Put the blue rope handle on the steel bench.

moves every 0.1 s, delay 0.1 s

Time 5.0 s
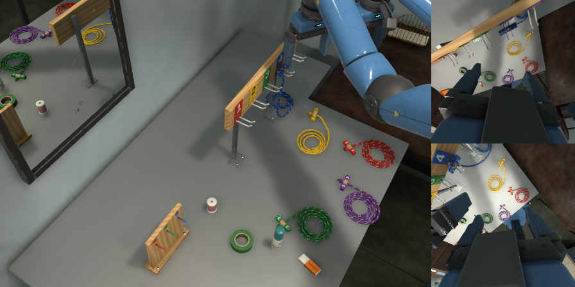C552 R595693477500600500593500536094e655652427 L562699476500600500593500537094e590664404

hold
R502500502 L500501500501499501500
R506500507500502500500 L500504501502497503497
R512499513500504500500 L499507503503494505500
R518499520500505500500 L498510505505491508500
R524500526500506500500 L499512505507489510500
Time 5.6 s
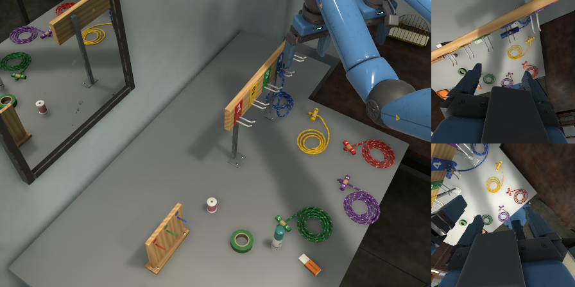C552 R599693481500600500595500533094e656652428 L561701477494600504590504543091e591666403

R529500529500507500500 L499512505507488510496
R531499529500507500500 L499512506508488510500
R531499528500508500500 L499511505509489510500
R530499526500508500500 L500510504510490510500
R528500523501506500500 L500509504510490510495
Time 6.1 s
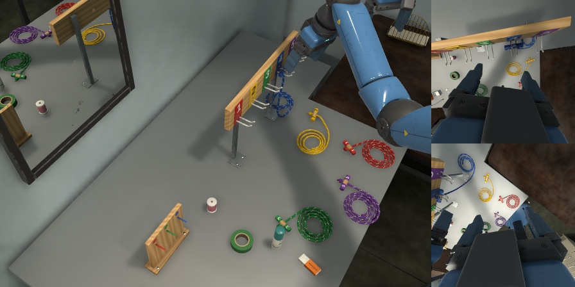C552 R615693497500600500598500519094e664652436 L560708480473595515577512563087e597674398

R522500517501505500500 L502508505510490510500
R515500511500504500500 L502507505511490510500
R508499506 L504506505512491509500
R503499502 L505505505513492509495
L507504506513494509500
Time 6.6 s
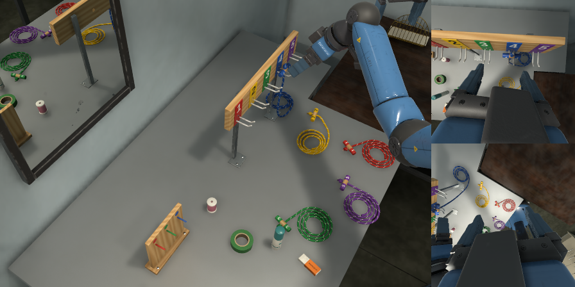C552 R624693504500600500599500512094e670652441 L562712483453584527561509578077e605682391

L508503506512495508500
L507502505510496506500
L506501504508498505500
L504501502
L502500501502500501500
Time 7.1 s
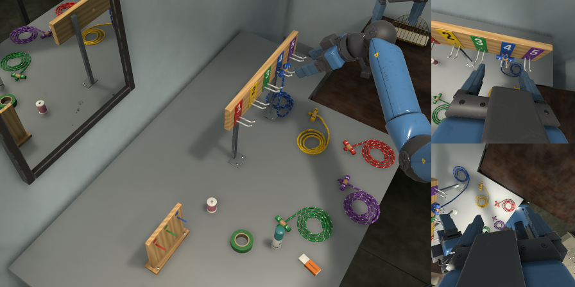C552 R624693504500600500599500512094e670652440 L565714485441571538555501584077e610687385

hold
hold
L499500500
L495505503
L491512507499500500500
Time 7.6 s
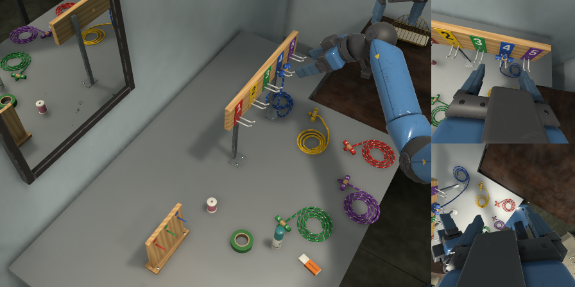C552 R624693504500600500599500512094e670652440 L565714486441570539555500584077e610687385

L485520511
L480525514
L480524513
L484519511
L488514507
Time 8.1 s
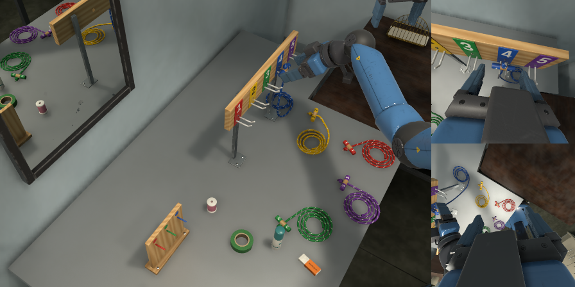C552 R624693504500600500599500512094e670652440 L556726493441571538555501584077e607682391

L493509504
L497503502
hold
hold
L500500499500500499463
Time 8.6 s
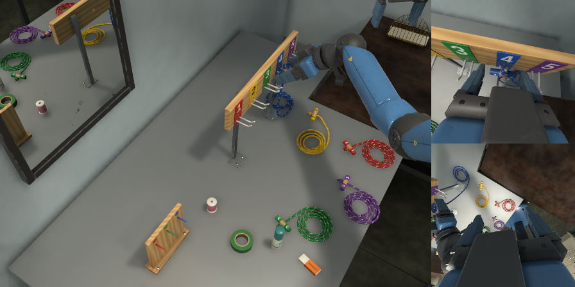C552 R624693504500600500599500512094e670652440 L553729494441571538555501584077e604679394

hold
hold
hold
hold
hold
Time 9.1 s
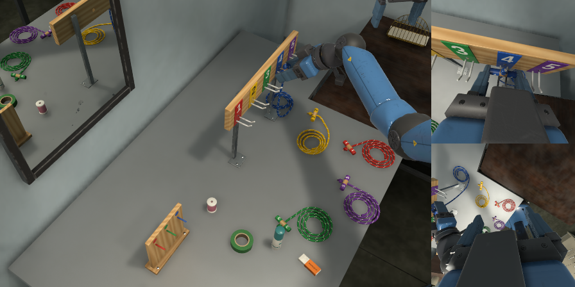C552 R624693504500600500599500512094e670652440 L553729494441571538555500584054e604680394

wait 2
L501492500
L504485497
L515486490
L526493481
R501499499 L531502472498500499500
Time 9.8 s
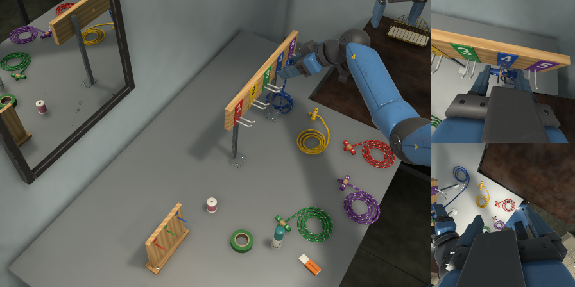C552 R624693504500600500599500512094e670652440 L556725492442571538555500584054e606682391

L528511464496500496500
L515522462494500491500
L502532462492500487500
L494538464490500485500
L491541467490500485500
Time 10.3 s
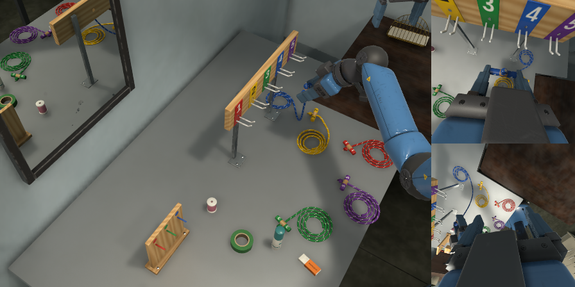C552 R624692504500600500599500512094e670652440 L567733474451581532555500583054e609692376

L491543470491500486500
L492545472492500488500
L493546476494500490500
L493547479495500491500
L493548483495500493500
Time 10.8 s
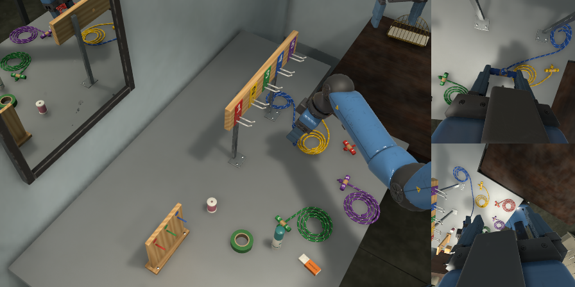C552 R624693504500600500599500512094e670652440 L562758458473595518555500583054e604693372

L493548486496500495500
L493545489497500496500
L495539492498500496500
L497527495
L499517497
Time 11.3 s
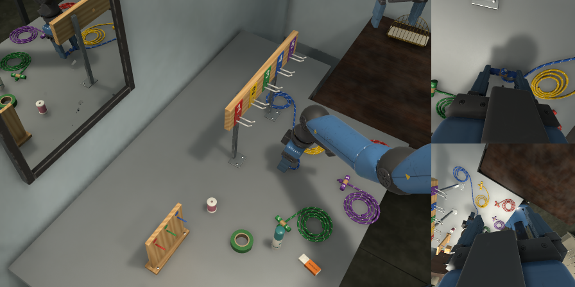C552 R624693504500600500599500512094e670652440 L558784451483598511555500583054e597687380

hold
L501501499
hold
hold
hold
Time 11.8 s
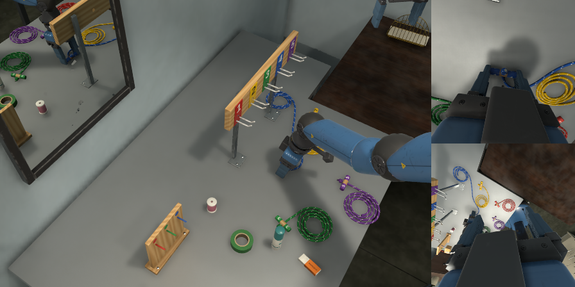C552 R624693504500600500599500512094e670652440 L558788450483598511555500583054e595684384

L500501500500500500518
hold
hold
hold
L500498500500500500504
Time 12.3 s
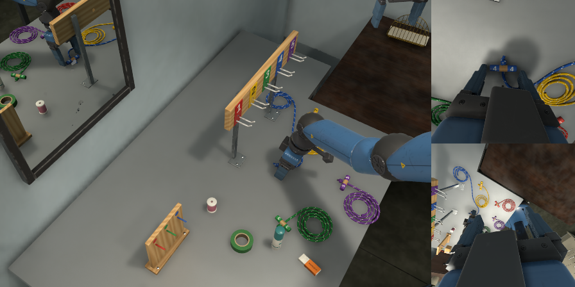C552 R624693504500600500599500512094e670652440 L558788450483598511555500583072e595684384

L500492500
L501484499500500500508
L505475496
L509467494500500500507
L513465491
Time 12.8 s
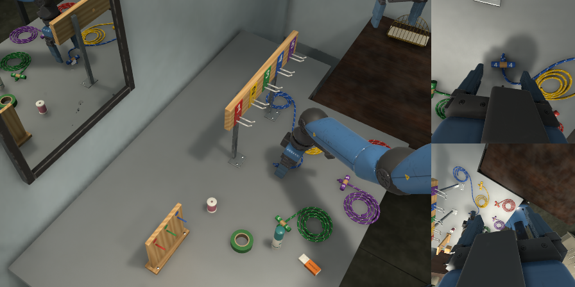C552 R624693504500600500599500512094e670652440 L559782449483598511555500583084e598690377

L515467490500500500503
L512475493
L507484496
L503492498
hold
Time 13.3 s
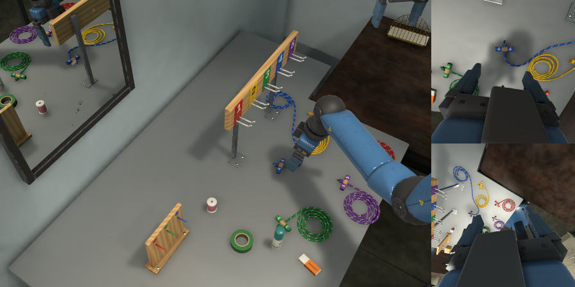C552 R624692504500600500599500512094e670652440 L565766445483598511555500583094e604696366

hold
hold
hold
hold
hold
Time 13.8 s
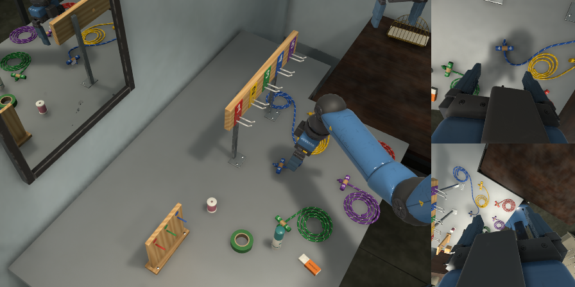C552 R624693504500600500599500512094e670652440 L565766445483598511555500583094e604696366

hold
hold
hold
hold
hold
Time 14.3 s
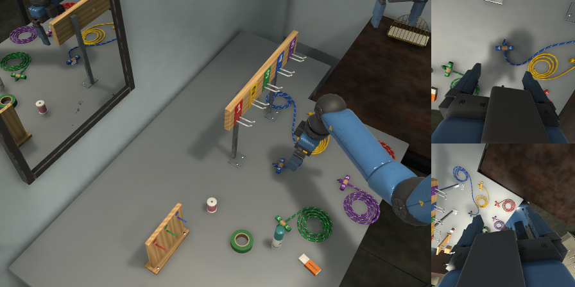C552 R624693504500600500599500512094e670652440 L565766445483598511555500583094e604696366

hold
hold
hold
hold
hold
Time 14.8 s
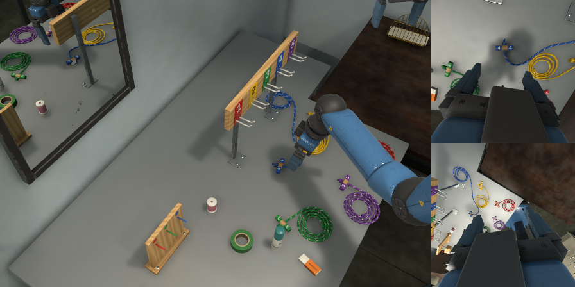C552 R624693504500600500599500512094e670652440 L565766445483598511555500583094e604696366

done
